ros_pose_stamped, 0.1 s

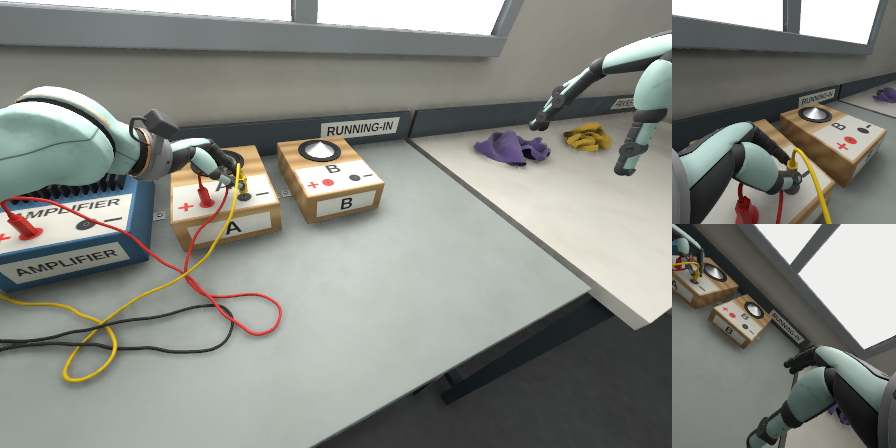R 430 -361 260, 0 0 -100, 100 0 0, 81, tips 13 -10 103, 18 89 104, 3 90 105. L 635 6 105, -9 -70 -71, -99 13 0, 3, tips 13 -27 105, 13 -48 106, 6 -37 53. Base. Head -17 25. Camera 258 -28 357, 67 -26 -69, -28 -96 10
right_pose: {position: {x: 0.4297, y: -0.3606, z: 0.2597}, orientation: {x: -0.707, y: -0.707, z: 0.000, w: 0.001}}
right_gripper: {position: 0.0806}
right_thumb: {thumb_x: 0.0126, thumb_y: -0.0103, thumb_z: 0.1033}
right_index: {index_x: 0.0178, index_y: 0.0890, index_z: 0.1043}
right_middle: {middle_x: 0.0034, middle_y: 0.0896, middle_z: 0.1053}
left_pose: {position: {x: 0.6348, y: 0.0062, z: 0.1050}, orientation: {x: 0.611, y: -0.694, z: 0.251, w: 0.287}}
left_gripper: {position: 0.0028}
left_thumb: {thumb_x: 0.0131, thumb_y: -0.0273, thumb_z: 0.1049}
left_index: {index_x: 0.0132, index_y: -0.0480, index_z: 0.1065}
left_middle: {middle_x: 0.0056, middle_y: -0.0373, middle_z: 0.0534}
base: {forward: 0.0000, left: 0.0000, turn_left: 0.000}
head: {pan: -0.298, tilt: 0.439}

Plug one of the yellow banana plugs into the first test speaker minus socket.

right_pose: {position: {x: 0.4296, y: -0.3606, z: 0.2597}, orientation: {x: -0.707, y: -0.707, z: 0.000, w: 0.002}}
left_pose: {position: {x: 0.6348, y: 0.0067, z: 0.1025}, orientation: {x: 0.611, y: -0.694, z: 0.251, w: 0.286}}
left_gripper: {position: 0.0000}
left_thumb: {thumb_x: 0.0135, thumb_y: -0.0366, thumb_z: 0.1024}
left_index: {index_x: 0.0146, index_y: -0.0377, index_z: 0.1033}
left_middle: {middle_x: 0.0055, middle_y: -0.0373, middle_z: 0.0535}
base: {forward: 0.0000, left: -0.0001, turn_left: 0.000}
